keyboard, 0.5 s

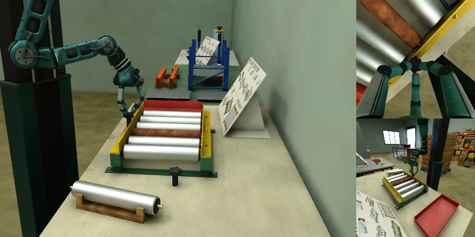R -180 401 1290, -1 100 -1, -99 -1 -13, 21, tips 0 -19 152, 15 9 151, -17 10 153. Base. Camera 551, 0 32 95, 100 -1 0

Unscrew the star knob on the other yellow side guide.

> a1 r11 e16 z4 index 2 1 1
